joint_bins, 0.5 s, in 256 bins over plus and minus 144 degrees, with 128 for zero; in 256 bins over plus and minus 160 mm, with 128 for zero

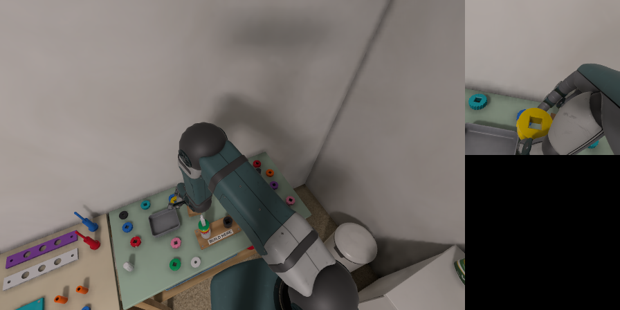R joints -35 65 109 -39 42, 494 346 180, -2 47 -88, 100 5 1, 26, tips 15 18 125, 15 74 125, 7 44 63. Torso joints 850. Base. Camera 15 164 1055, 62 -8 -78, -12 -99 0

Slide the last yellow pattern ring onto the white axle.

131 116 150 118 128 28 128 128 128 128 128 128 128 128 128 128 128 128 128
